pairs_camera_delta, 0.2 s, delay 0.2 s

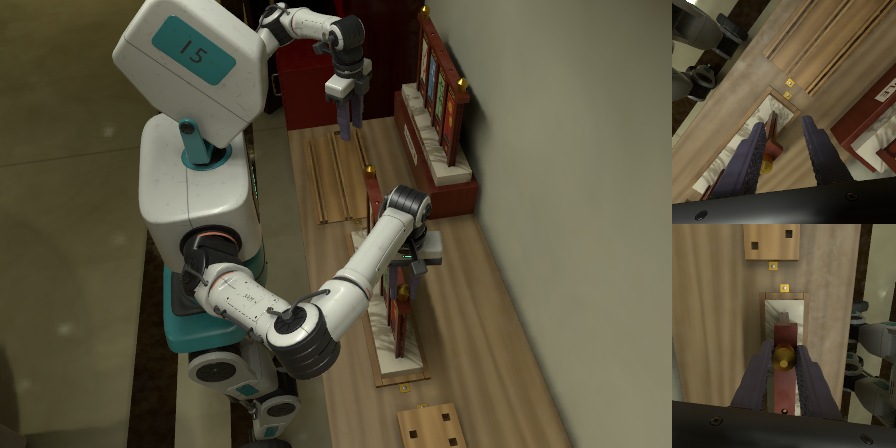R 136 138 1139, 6 65 76, -100 4 4, 27. L 38 -233 1375, 6 65 76, 54 -66 52, 44. Base. Camera 2029, -6 -65 -76

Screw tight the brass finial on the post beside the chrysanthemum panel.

R: position x=+0 y=-2 z=-2 rotation rx=+0.0 ry=+0.3 rz=+0.3 grip=+16 | L: position x=+0 y=+0 z=+0 | base forward=+0 left=+0 turn_left=+0.0
